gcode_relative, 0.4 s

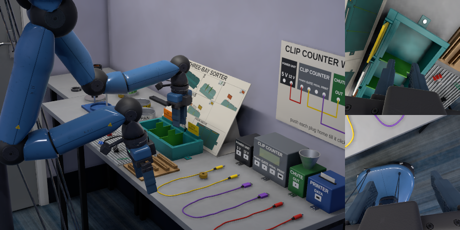R 303 -236 138, 21 0 -98, 0 -100 0, 94. L 583 216 116, 0 0 -100, -87 -50 0, 27. Base. Camera -109 -1547 851, 33 88 -35, 94 -35 0

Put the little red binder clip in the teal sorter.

T2 G91 G1 X-100.9 Y3.5 Z-27.6 A-0.1 B0.1 C29.0 S42.4
